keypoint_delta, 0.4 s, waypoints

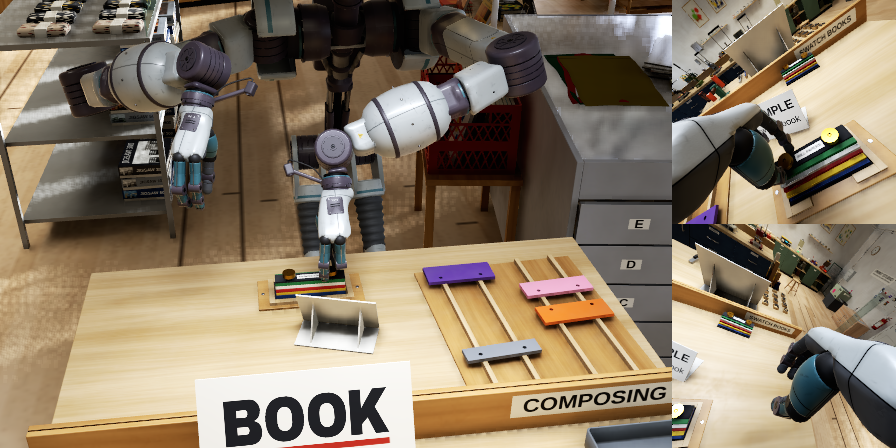R -282 747 1418, 0 100 -1, -28 -1 -96, 42, tips 21 27 154, 34 89 155, 9 89 155. L -25 950 1450, 0 100 0, -12 0 99, 7, tips 7 -40 153, 38 -78 154, 9 -55 87. Base. Camera 1022, -1 50 86, 100 2 0

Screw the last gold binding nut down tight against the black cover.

R500500500501500504499500496t500500500i500500500m500500500 L500500500500501496499501505t516495498i487506498m500500500 B500500500
